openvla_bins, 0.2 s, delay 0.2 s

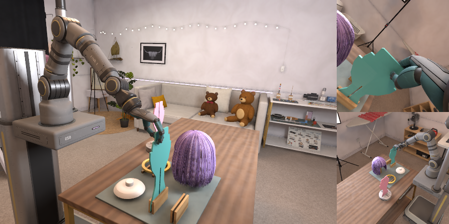R -50 92 651, 14 98 14, 86 -5 -51, 0, tips 16 53 94, 17 64 106, 4 64 105. Base. Camera 522, 5 -97 -25

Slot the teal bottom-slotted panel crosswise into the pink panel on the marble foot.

128 117 125 128 128 128 0 128 128 128 128 128 128 128 128 128 128 128 128
